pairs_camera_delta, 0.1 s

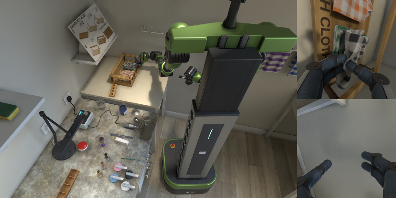R 350 -195 1687, 21 -30 93, 12 -94 -33, 59, tips 0 -39 145, 12 38 147, -12 37 146. L -116 -345 1888, -69 35 63, -68 -61 -40, 0, tips 0 7 143, 12 -7 145, -12 -8 145. Base. Camera 1219, 0 -68 -73

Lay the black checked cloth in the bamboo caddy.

R: position x=+0 y=+0 z=+0 grip=+1 thumb thumb_x=+0 thumb_y=+0 thumb_z=+0 index index_x=+0 index_y=+0 index_z=+0 middle middle_x=+0 middle_y=+0 middle_z=+0 | L: position x=+7 y=+10 z=+8 rotation rx=+0.3 ry=-0.6 rz=+0.6 thumb thumb_x=+0 thumb_y=-7 thumb_z=-4 index index_x=+0 index_y=+7 index_z=-3 middle middle_x=+0 middle_y=+8 middle_z=-3 | base forward=+0 left=+0 turn_left=+0.0
